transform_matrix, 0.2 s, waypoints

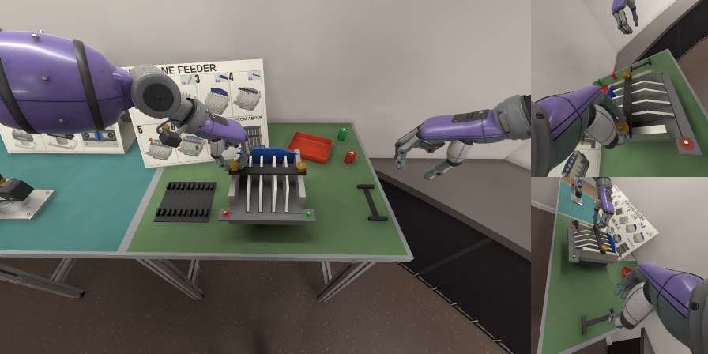R 442 -312 197, 0 0 -100, 66 75 0, 35, tips 15 21 125, 24 72 125, 6 72 125, -10 40 66. L 498 76 151, 0 1 -100, -41 91 1, 18, tips 16 -30 124, 24 -62 125, 6 -63 125, -10 -41 58. Base. Head 0 50. Camera 157 0 505, 64 0 -76, 0 -100 0
right matrix: -0.754 0.657 0.001 0.442 0.657 0.754 0.002 -0.312 0.001 0.002 -1.000 0.197; gripper: 0.035; thumb: 0.015 0.021 0.125; index: 0.024 0.072 0.125; middle: 0.006 0.072 0.125; ring: -0.010 0.040 0.066
left matrix: -0.912 -0.409 0.001 0.498 -0.409 0.912 0.008 0.076 -0.005 0.007 -1.000 0.151; gripper: 0.018; thumb: 0.016 -0.030 0.124; index: 0.024 -0.062 0.125; middle: 0.006 -0.063 0.125; ring: -0.010 -0.041 0.058
base: 0.000 0.000 0.000
head: -0.001 0.870

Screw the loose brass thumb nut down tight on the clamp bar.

right matrix: -0.754 0.657 -0.001 0.442 0.657 0.754 0.002 -0.312 0.002 0.001 -1.000 0.197; gripper: 0.036; thumb: 0.015 0.021 0.124
left matrix: -0.994 -0.107 0.002 0.499 -0.107 0.994 -0.001 0.076 -0.002 -0.001 -1.000 0.151; gripper: 0.003; thumb: 0.016 -0.046 0.119; index: 0.023 -0.053 0.122; middle: 0.006 -0.056 0.122; ring: -0.010 -0.042 0.056
